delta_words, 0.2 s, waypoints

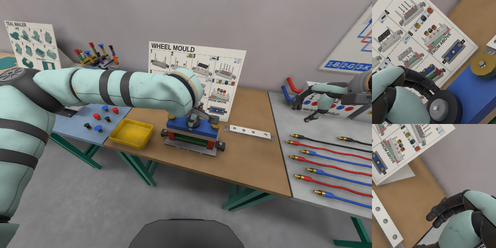R 334 252 254, -1 100 0, 1 0 100, 35, tips 12 15 105, 20 63 106, 5 63 105. L 23 321 286, 0 100 0, -27 0 -96, 54, tips 13 -5 105, 20 -71 106, 5 -71 106. Base. Head 1 39. Camera 1303, 0 77 64, 100 0 0

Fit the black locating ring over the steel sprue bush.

R right 0 close 1t500500500i500500500m500500500 L right 0 open 8t500503500i500495500m500494500 B500500500 E501500
